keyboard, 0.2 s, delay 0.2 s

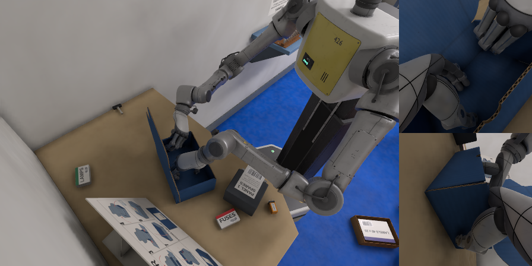R -93 781 574, -58 70 -41, 38 -21 -90, 13, tips 16 34 134, 24 63 134, 6 65 134, -11 66 131. L -19 795 464, -2 100 5, 100 1 6, 54, tips 13 -15 134, 25 -86 135, 6 -84 135, -12 -86 131. Base. Camera 814, 3 77 64, 100 -4 0

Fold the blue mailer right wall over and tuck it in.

R> f1 x8 thumb 1 12 -4 index -1 -6 -1 middle 0 -1 -1 ring 0 1 -1 L> z3
